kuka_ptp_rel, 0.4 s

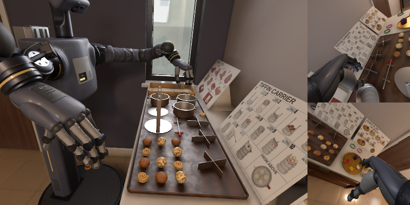R joints 41 123 -40 120 109 -46 9, 382 -476 240, 0 0 -100, 100 0 0, 96, tips 15 -12 123, 21 106 124, 4 106 125, -13 107 122, -28 104 102. L joints 80 51 -68 106 72 -59 25, 588 140 207, 14 -15 -98, -83 52 -20, 29, tips 15 -23 125, 24 -66 126, 6 -68 126, -10 -40 66, -22 -39 60. Torso joints 627. Base. Camera 574 -708 454, -15 91 -39, 98 18 3

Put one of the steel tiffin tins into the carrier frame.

R: PTP_REL {A1 -0.07, A2 -0.01, A3 0.10, A4 0.03, A5 -0.05, A6 -0.02, A7 0.09}
L: PTP_REL {A1 -13.78, A2 10.10, A3 3.80, A4 -6.18, A5 25.12, A6 14.25, A7 -42.92}
L: GRIP(17.3)
L: SET_thumb({thumb_x 0.0, thumb_y -4.7, thumb_z -0.9})
L: SET_index({index_x -1.0, index_y 4.4, index_z -1.0})
L: SET_middle({middle_x 0.0, middle_y 2.7, middle_z -0.9})
L: SET_ring({ring_x 0.0, ring_y -1.0, ring_z -0.9})
